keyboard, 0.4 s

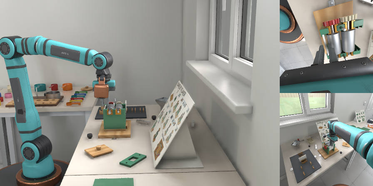R -188 451 1603, 0 100 0, 100 0 2, 14. Camera 586, 0 24 97, 100 2 0

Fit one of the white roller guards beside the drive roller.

> d1 r15 w9
